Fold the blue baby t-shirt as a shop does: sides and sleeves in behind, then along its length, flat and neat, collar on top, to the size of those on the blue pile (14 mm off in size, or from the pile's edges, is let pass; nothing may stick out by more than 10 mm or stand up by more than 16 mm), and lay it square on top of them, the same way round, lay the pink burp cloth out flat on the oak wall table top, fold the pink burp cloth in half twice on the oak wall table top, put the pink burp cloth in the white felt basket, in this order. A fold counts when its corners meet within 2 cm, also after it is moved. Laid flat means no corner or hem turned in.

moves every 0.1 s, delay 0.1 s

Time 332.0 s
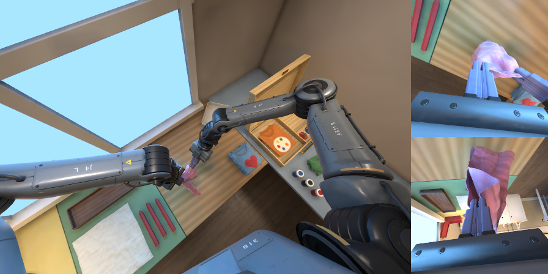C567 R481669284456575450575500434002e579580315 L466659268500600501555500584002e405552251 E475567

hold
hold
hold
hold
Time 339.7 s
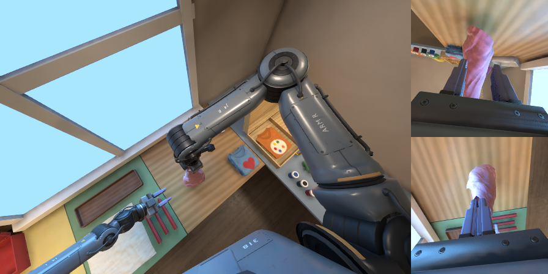C566 R488662283500600500561500421002e545561315 L451700254565558550439500579043e379597185 E475567

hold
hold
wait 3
R500500500500495500500 L501501500
R500500500500490500500 L501502501
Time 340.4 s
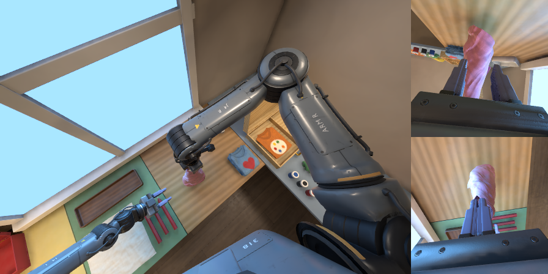C566 R488662283500600500562500421002e545561315 L451700254565558550439500579043e379597185 E475567

R500500500500488500500 L501502501
R500500500500487500500 L501503501
R500500500500486500500 L501504501500500499500
R500499500500484500500 L502504502
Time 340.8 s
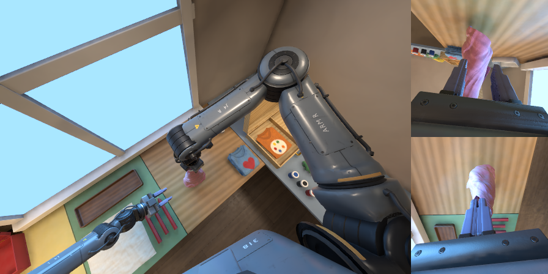C566 R488662284500600500577500437002e545560315 L452702254565557550439500579043e379598186 E475567

R500499500500483500500 L501504502
R500500500500483500500 L501504502
R500501500500482500500 L502504502
R501500500500481500500e497493498 L502504502
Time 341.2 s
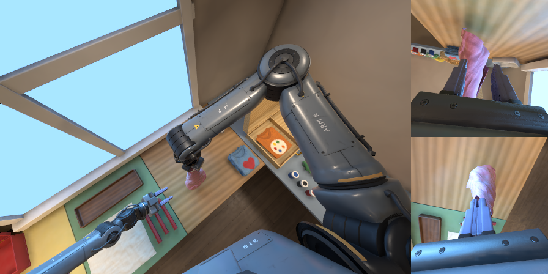C566 R488662283500600500592500460002e545559315 L453704255565557550439500579043e380600187 E475567

R500500500500481500500 L501505502
R500500500500481500500 L501505502
R500500500500481500500 L502505502
R500499500500481500500 L502505502
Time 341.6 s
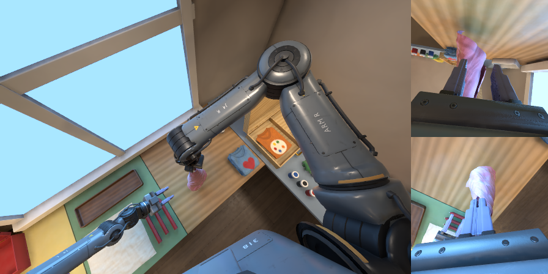C566 R488662283500600500599500488002e544556314 L454706256565557550439500579043e381602189 E475567

R500500500500481500500 L502504502
R500500500500482500500 L501504502
R500500500500482500500 L501504502
R500500500500482500500e499493499 L502504502
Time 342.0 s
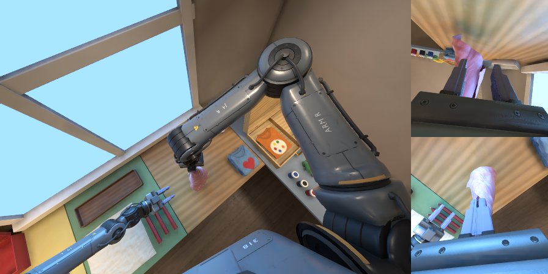C566 R488662284500600500599500517002e543555314 L454708257565557550439500579043e382604190 E475567

R500500500500483500500 L502504502
R500500500500484500500 L501504502
R500499500499485500500 L501504501
R500499500500486500500 L501503501
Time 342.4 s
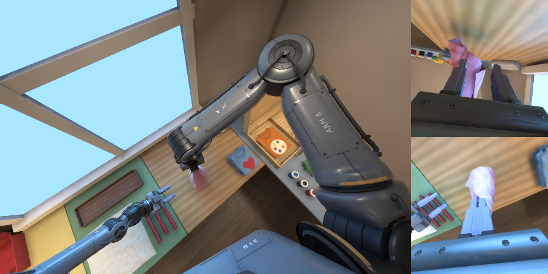C566 R488662283500600500591500541002e542553313 L455710258565557550439500579043e383605191 E475567

R500500501500488500500 L501503501
R500501500500489500500
R500500500
R500500500500498500500
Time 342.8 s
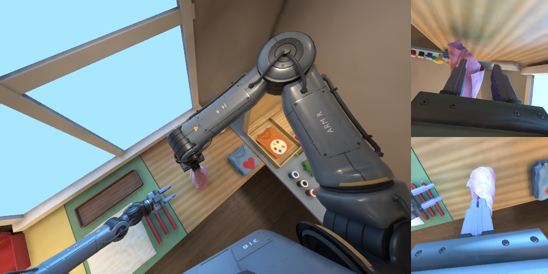C566 R488662283500600500584500554002e542552313 L455710258565557550439500579043e383606192 E475567

hold
R500500500
hold
hold
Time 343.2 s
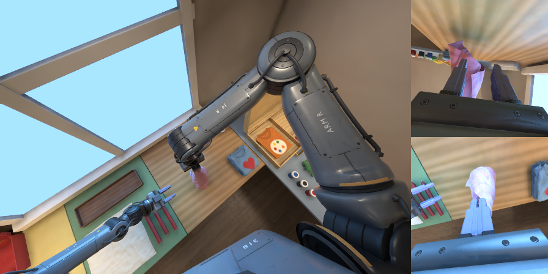C566 R488662284500600500584500554002e542552313 L455710258565557550439500579043e383606192 E475567

hold
hold
hold
hold
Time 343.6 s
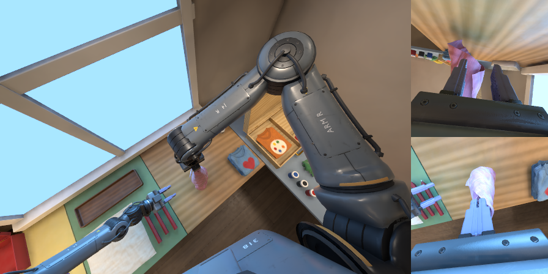C566 R488662284500600500584500554002e542552313 L455710258565557550439500579043e383606192 E475567

hold
hold
hold
hold
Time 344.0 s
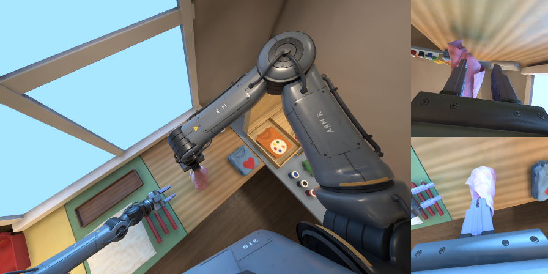C566 R488662284500600500584500554002e542552313 L455710258565557550439500579043e383606192 E475567

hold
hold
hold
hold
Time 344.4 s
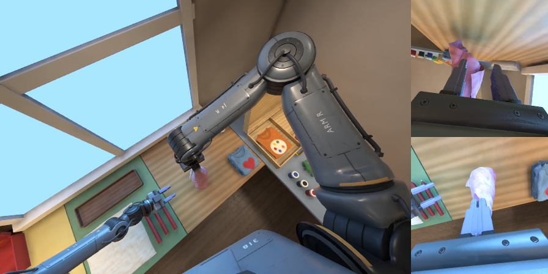C566 R488662284500600500584500554002e542552313 L455710258565557550439500579043e383606192 E475567

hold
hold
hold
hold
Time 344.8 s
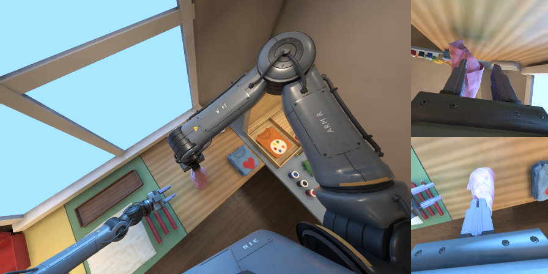C566 R488662284500600500584500554002e542552313 L455710258565557550439500579043e383606192 E475567

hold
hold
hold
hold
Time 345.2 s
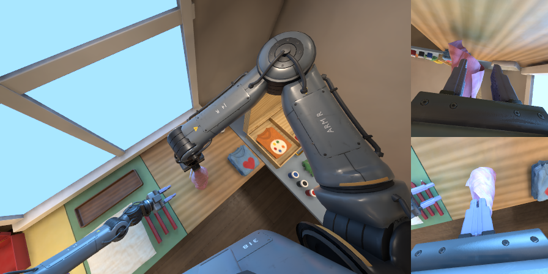C566 R488662284500600500584500554002e542552313 L455710258565557550439500579043e383606192 E475567

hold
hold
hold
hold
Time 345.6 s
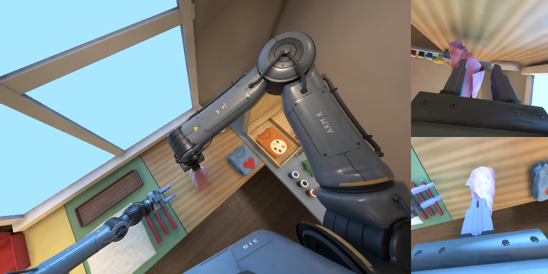C566 R488662284500600500584500554002e542552313 L455710258565557550439500579043e383606192 E475567

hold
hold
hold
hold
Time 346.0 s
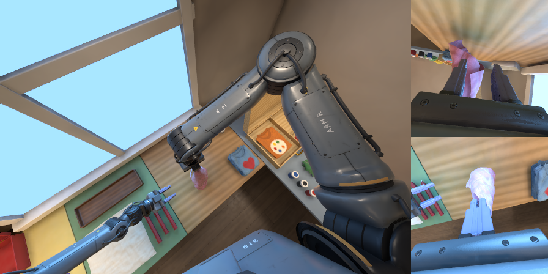C566 R488662284500600500584500554002e542552313 L455710258565557550439500579043e383606192 E475567

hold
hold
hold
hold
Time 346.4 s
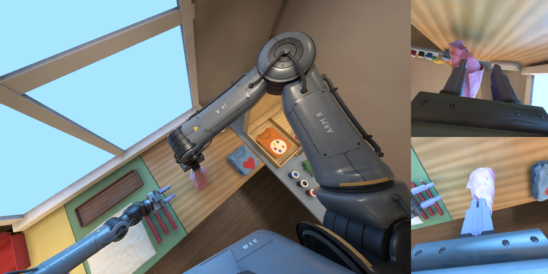C566 R488662284500600500584500554002e542552313 L455710258565557550439500579043e383606192 E475567

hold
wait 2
L505497498501497500500
L510494496501494499497
L513492494501493499500
